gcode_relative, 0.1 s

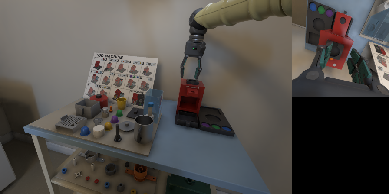R 951 -312 216, 4 0 -100, 1 100 0, 55. Camera 279 -238 341, 91 18 -38, 22 -97 7

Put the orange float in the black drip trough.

G91 G1 X-8.1 Y21.7 Z0.2 A0.2 B-2.0 C1.8 S50.1
